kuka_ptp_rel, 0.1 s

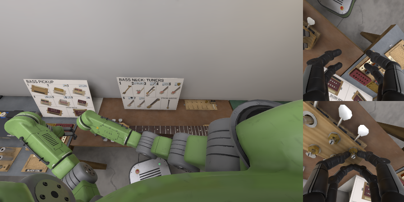R joints -54 23 14 65 137 112 85, 427 232 62, 19 8 -98, -37 93 0, 12, tips 18 -14 145, 18 15 145, -18 4 146, -18 -6 146. L joints 35 -25 73 65 121 147 18, 385 412 134, 0 0 -100, -39 92 0, 55, tips 19 36 147, 18 -36 147, -18 -36 147, -18 35 147. Torso joints 838. Base. Head -16 57. Camera 99 -17 791, 52 -15 -84, -28 -96 0

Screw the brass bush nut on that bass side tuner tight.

R: PTP_REL {A1 -0.31, A2 0.63, A3 -0.42, A4 -0.46, A5 -1.31, A6 0.66, A7 5.43}
R: GRIP(0.0)
L: GRIP(55.1)
